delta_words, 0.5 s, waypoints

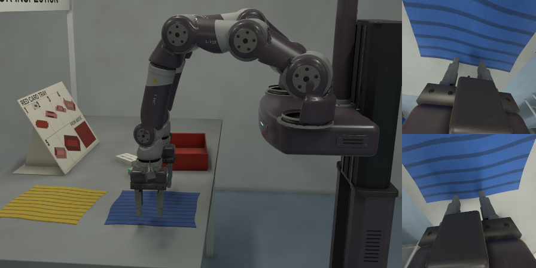R -123 545 1422, 1 100 0, -100 1 4, 46. L -133 545 1202, 0 100 0, 100 0 -4, 46. Base. Camera 580, 0 26 97, 100 -1 0

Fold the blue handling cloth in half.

R down 22 tipaway 0 L down 22 tipaway 0 B500500500
